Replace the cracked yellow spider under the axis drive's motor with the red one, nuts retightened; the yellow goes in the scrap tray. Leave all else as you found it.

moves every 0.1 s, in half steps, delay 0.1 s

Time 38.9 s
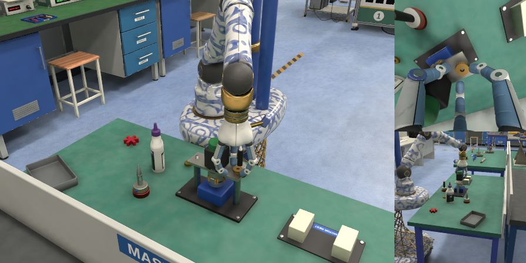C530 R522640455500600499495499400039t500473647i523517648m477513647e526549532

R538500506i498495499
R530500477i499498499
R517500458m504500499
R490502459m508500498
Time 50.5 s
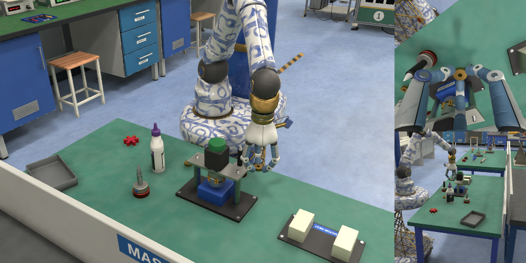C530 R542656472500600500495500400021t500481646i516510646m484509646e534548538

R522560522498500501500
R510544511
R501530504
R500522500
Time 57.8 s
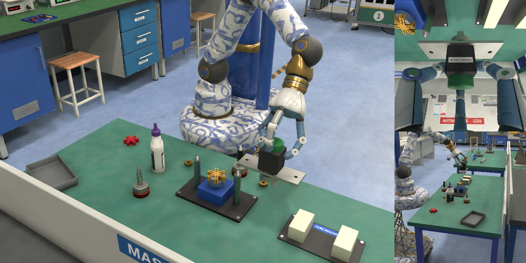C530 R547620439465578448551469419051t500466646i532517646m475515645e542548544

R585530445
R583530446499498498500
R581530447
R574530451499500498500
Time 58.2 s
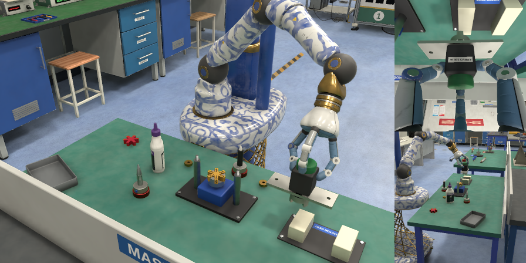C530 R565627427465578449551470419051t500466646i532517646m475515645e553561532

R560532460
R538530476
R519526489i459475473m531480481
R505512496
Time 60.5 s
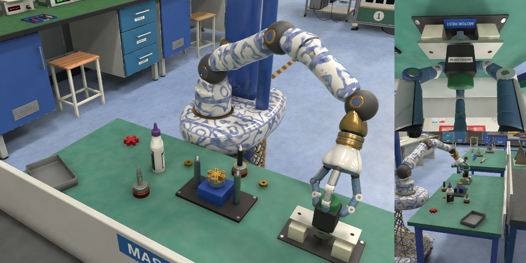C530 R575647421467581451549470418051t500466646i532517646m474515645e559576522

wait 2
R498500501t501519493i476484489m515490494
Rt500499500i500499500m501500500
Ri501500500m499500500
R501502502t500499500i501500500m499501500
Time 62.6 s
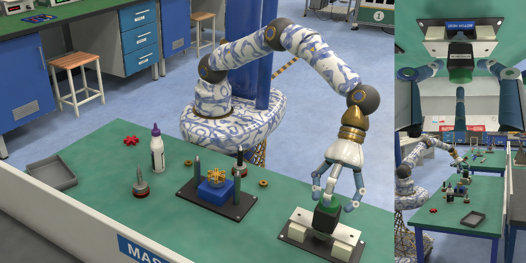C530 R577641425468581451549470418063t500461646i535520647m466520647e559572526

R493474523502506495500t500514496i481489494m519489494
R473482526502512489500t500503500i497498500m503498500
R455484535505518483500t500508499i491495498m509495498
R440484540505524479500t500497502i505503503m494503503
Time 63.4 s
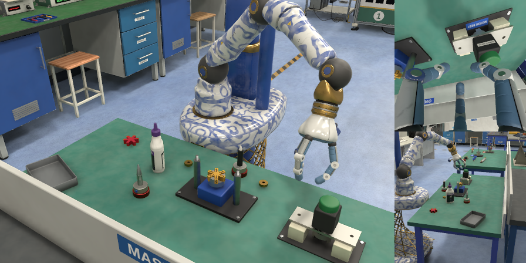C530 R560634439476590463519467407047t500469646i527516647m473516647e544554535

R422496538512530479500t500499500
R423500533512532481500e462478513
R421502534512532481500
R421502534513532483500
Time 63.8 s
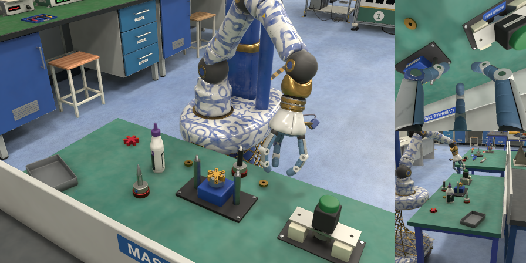C530 R544634447484595475493473404048t500468646i527516647m473516647e535548538

R421502534514532485500
R422504531514532485500
R420504532514532485500
R421506534514532487500
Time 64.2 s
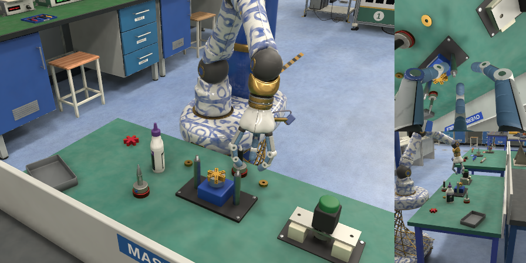C530 R528635455491599486469484406048t500468646i527516647m473516647e527545539

R426506532515532488500
R437506526514528491500
R448510522512522492500
R467516516507512495500
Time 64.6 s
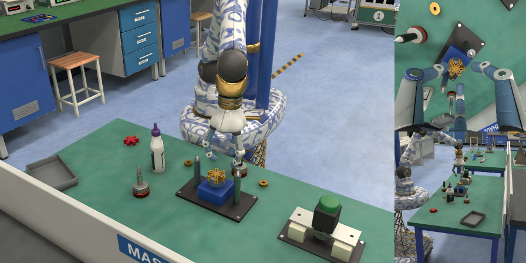C530 R514637461498600497449496414048t500468646i527516647m473516647e522545538

R482522508504506499500
R492530503503504501500
R498532501
R500520500500500500500
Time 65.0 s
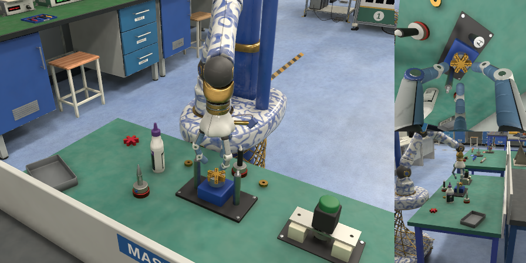C530 R510642463499600500445499417048t500468646i527516647m473516647e521546536

hold
R500500500
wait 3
R502500499
hold
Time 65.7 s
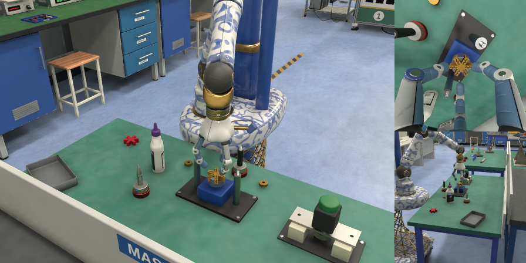C530 R510644463499600500445499417048t500468646i527516647m473516647e521547535

hold
R500500500
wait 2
R500510500
R500520500499498498500
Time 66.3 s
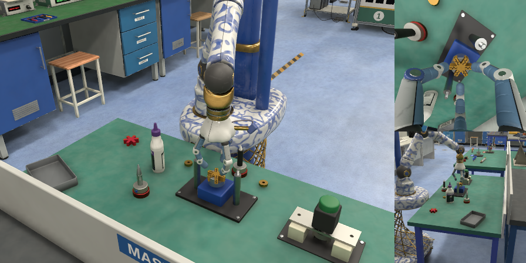C530 R510645463499600500445499417048t500468646i527516647m473516647e522547535

R500524500
R498522501
R498522501
R500518500
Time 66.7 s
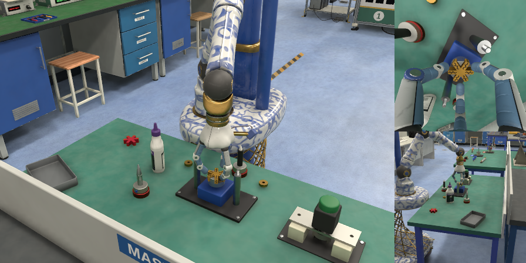C530 R510649463500600500446500416048t500468646i527516647m473516647e522548533

R500510500
hold
R500500500
hold
Rt500502500i497498500m503498500
Rt500508500i492495500m508496500
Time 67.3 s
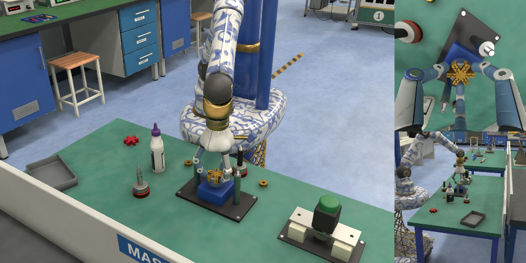C530 R510651462500600500446500416047t500468646i527516647m473516647e522548532

Rt500511500i490494500m510494500
Rt500510500i495497500m505497500
Rt500505500i495497499m505497499
Rt500501499i496497498
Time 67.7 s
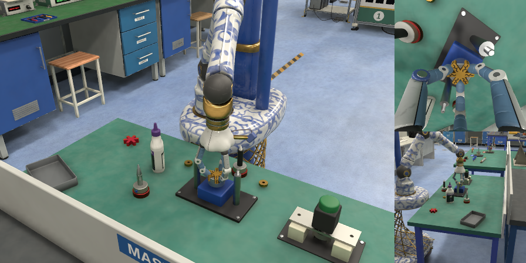C530 R510651462500600500446500416031t500477647i521512647m479512647e522548532

R500498500t500502498i494496497m506496497
R500490500t500504498i493496497m507496497
R500480500
R498472501m506497498
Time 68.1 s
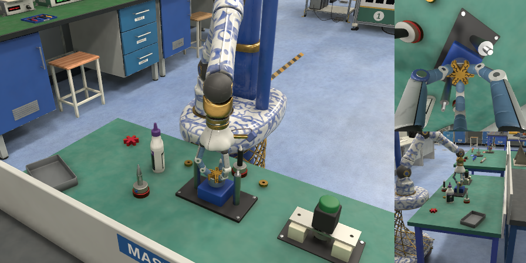C530 R510649462500600500446500416030t500477646i520511647m480511647e521548533

R496468499500498500500
R480462498500496500500
R461456497500494500500
R432458500500488500500
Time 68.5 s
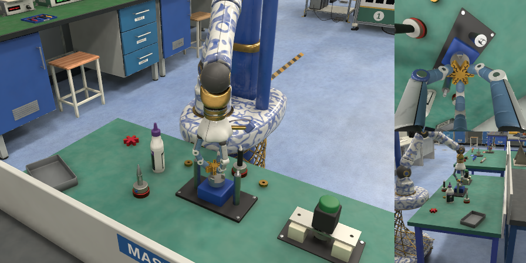C530 R506641462500600499448499415030t500477646i520511647m480511647e519546536

R407464500500484500500
R393474503500482500500e470504491
R389482504500482500500
R391492508500482500500
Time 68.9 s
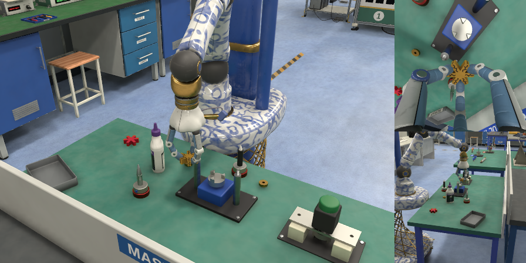C530 R486635463500600499459500409030t500477646i520511647m480511647e513546535

R388498511501482502500
R387504516501482502500
R388508520500482500500
R390512523500482500500
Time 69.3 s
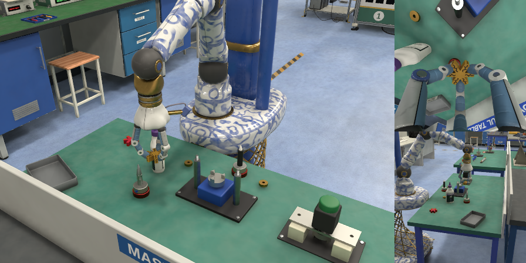C530 R462636466500600500471500404030t500477646i520511647m480511647e503549532

R393516527498484501500
R392518529498484501500
R392520529499484503500
R394522530501484502500
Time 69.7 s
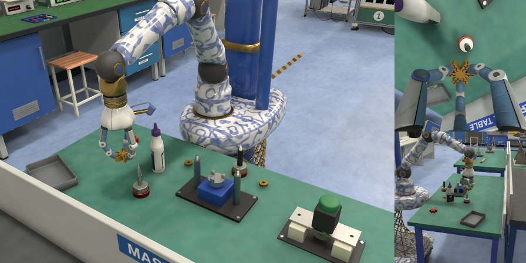C530 R440639472500600499483500401030t500477646i520511647m480511647e492553530

R394522530501484502500
R392522531500482500500
R394524530498482501500e437538490
R394526530498484501500
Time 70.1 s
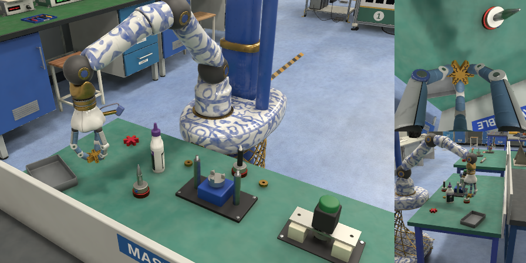C530 R418644479501600500495500400030t500477646i520511647m480511647e478560527

R395526528499484503500
R393526528499484503500
R399528526498484501500
R410530523498486501500
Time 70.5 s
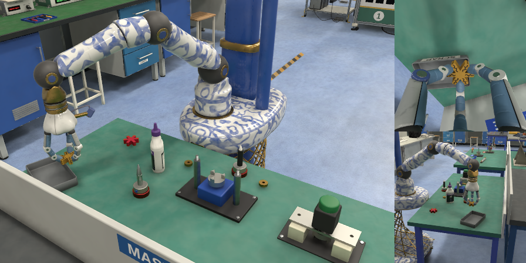C530 R396650485501600500507500400030t500477646i520511647m480511647e463572528

R429532516499488503500
R458532508
R482530504
R496518501
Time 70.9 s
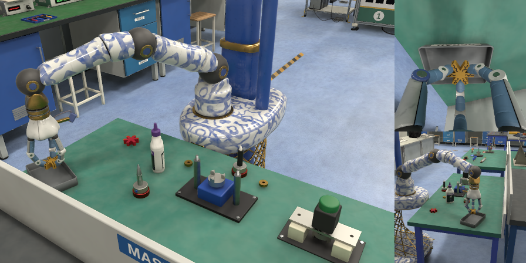C530 R386657487500600500513500401030t500477646i520511647m480511647e455581528

hold
hold
hold
R501508508
R501518516
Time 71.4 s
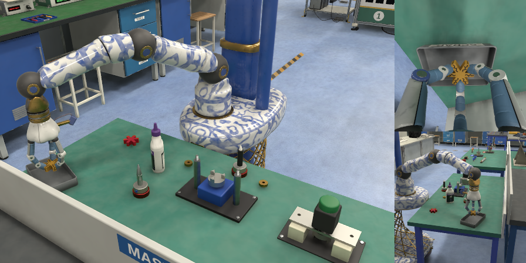C530 R386657487500600499513499401030t500477646i520511647m480511647e455581528

R500528513
R500536506
R501536502
R500528500
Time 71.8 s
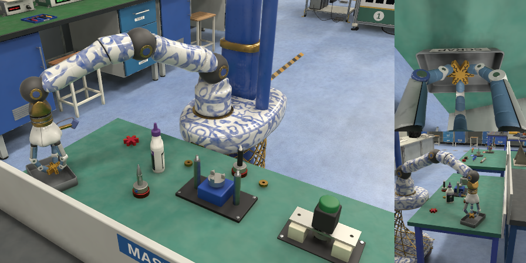C530 R386664490500600500513500401030t500477646i520511647m480511647e455582528

R502520499
R500516500
R500508500
R500504500
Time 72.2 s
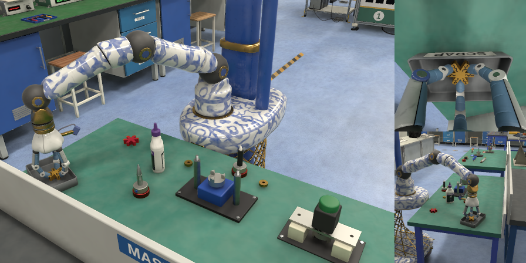C530 R386668490500600499513499401029t500477646i520511647m480511647e454583528

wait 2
R500504500t500502500i497498499m503498499
Rt500499500i500500501m501500500
R500506500i501501500m499501500
Rt500498500i501501500m498501500
Rt500497500i502501500m498501500
Rt500497500i503502500m497502500
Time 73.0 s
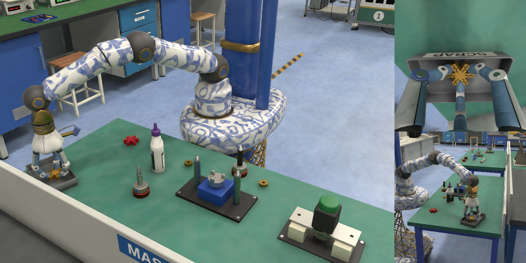C530 R386669490499600499513499401032t500476646i521512647m479512647e454583528

Rt500492500i508505500m492505500
Rt500494500i508505500m491505500
Ri508505500m492505500
Rm494503499
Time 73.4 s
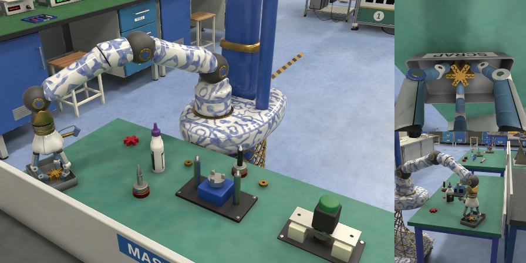C530 R386669490500600499513499401047t500468646i527516647m473516647e454583528

R500488500m497502500
R500474500m501500500
R500462500i498499499m503498500
R500458500i497498500m503498500
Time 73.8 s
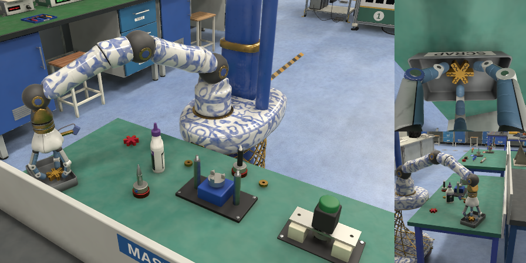C530 R386665490499600499513499401053t500468646i531518647m470518646e455582528

R506462506
R516474516
R535484534e533448510
R552490552502498499500e546432516
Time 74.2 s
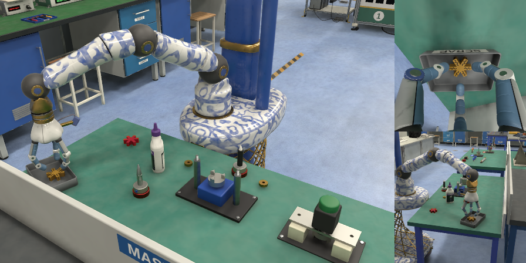C530 R388659492499600499512499401049t500468646i528516647m472516646e459574530

R567494564e553422526
R575498569e554424534
R578498572499498498500e554430540
R579496574
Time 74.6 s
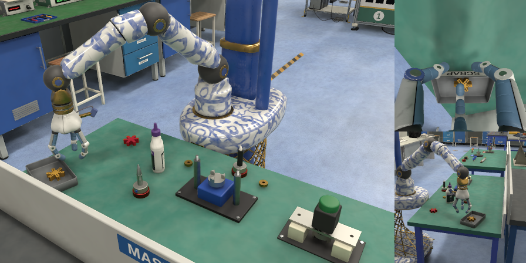C530 R402658505499600499513499401049t500468646i528516647m472516646e470558537

R577496575502498499500
R577496575
R577496575
R577494575
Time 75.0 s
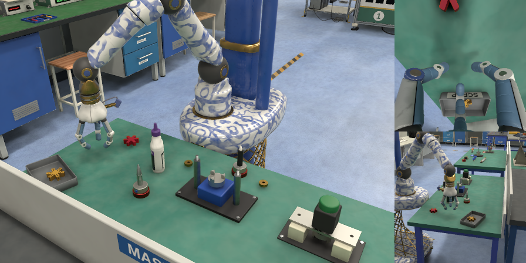C530 R418658520499600499514499401049t500468646i528516647m472516646e481547548

R571496571501498497500
R567496566
R552502554
R536508536
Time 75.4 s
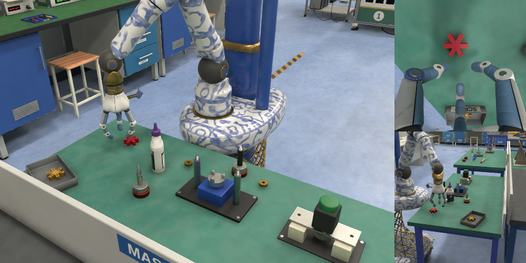C530 R433657535499600498515498401049t500468646i528516647m472516646e490540558

R519516519
R507522508502500499500
R501518502
hold
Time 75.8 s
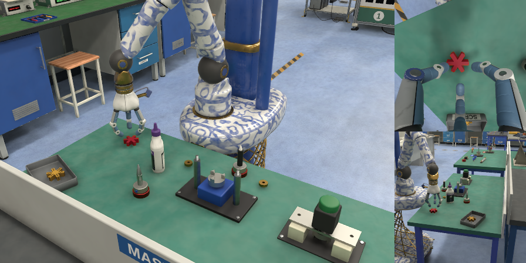C530 R437661538500600499515499401049t500468646i528516647m472516646e490540558

hold
hold
R499512504
R501522510
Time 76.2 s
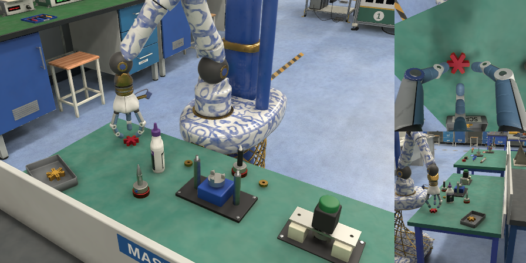C530 R437662539500600499515499401049t500468646i528516647m472516646e489541557

R501528510
R501526508
R499524504
R500520500
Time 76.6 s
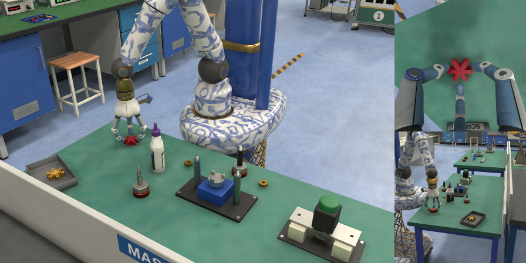C530 R437668540500600499515499401049t500468646i528516647m472516646e486542555

R500512500
hold
R500500500
hold
hold
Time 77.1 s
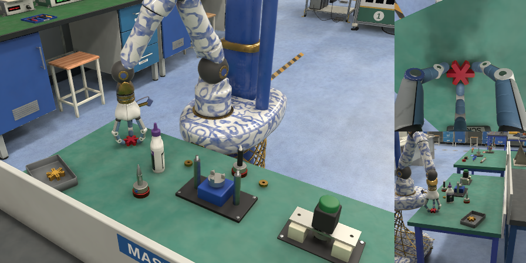C530 R437669540500600499515499401049t500468646i528516647m472516646e485543555

hold
Rt500505500i495497500m504498500
Rt500511500i490494500m509495500
Rt500511500i490494500m510494500
Rt500501500i497498499m502499500
Rt500505498i492495496m507496497
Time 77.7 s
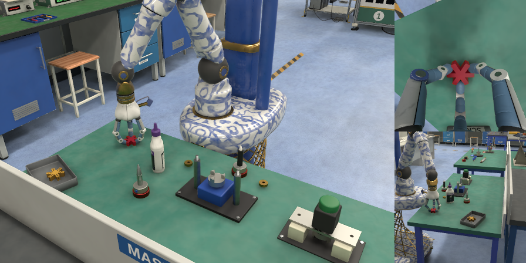C530 R437669540500600499515499401032t500477647i521512647m479512647e485543555

Rt500511495i486492492m513492493
Rt500514494i482490491m517490491
hold
R500492500t500513494i483490491m516491492
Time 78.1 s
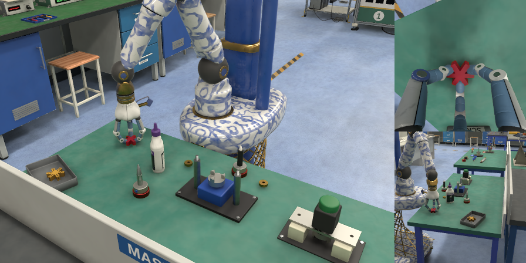C530 R437669540500600499515499401027t500478646i518511645m481510645e485543555

R500480500i484490492
R511468496500502500500
R528462490500506500500t500511496i487492494m513494494
R553460482500510500500t500509496i488493494m512495495
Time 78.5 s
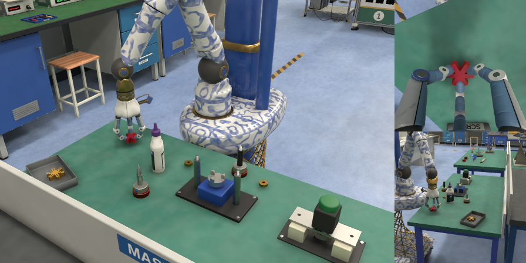C530 R438665539500600499514499401027t500478645i518511645m481510645e490540558

R576462474498514501500
R589464465498518501500t500510496i486492494m513493495
R596466460498520501500t500512495i484491492m515492493
R597468456500520500500t500513494i483489490m517491491
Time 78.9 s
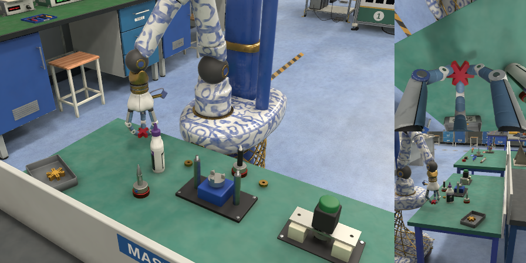C530 R454657533498600498503498400027t500478646i518511646m481511645e503536568

R596468454500520500500t500514494i482489490m518491491
R592470449499522498500t500515494i481489490
R590470443497522499500m518490491
R588470436497520499500
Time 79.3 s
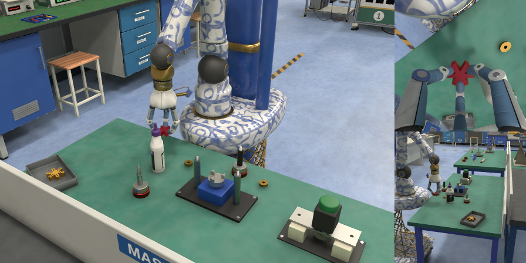C530 R474651523497600498488498401026t500479646i518510645m482511645e510535576

R582468431499520498500
R578470424499520498500
R573472418499520496500
R569476411499520496500
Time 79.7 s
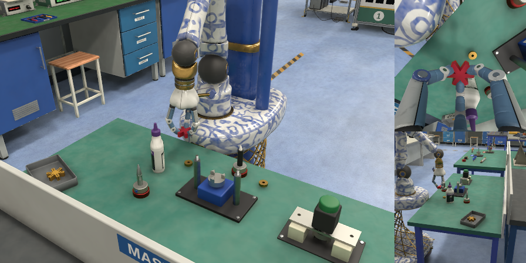C530 R490644509496600498474497404026t500479646i518511646m482511645e511535572

R561478407499520496500
R553482401499520496500
R546486400499520496500
R540490395501518496500
